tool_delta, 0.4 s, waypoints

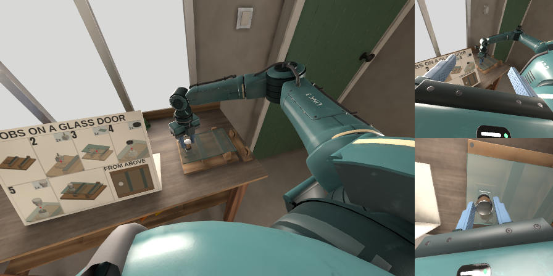R -86 430 421, 1 100 1, 78 -1 63, 39. L -337 64 -18, 47 18 87, 87 9 -49, 110. Base. Head -28 44. Camera 508, 0 69 72, 100 0 0

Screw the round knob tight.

R499500500500500500481 B500500500 E501500
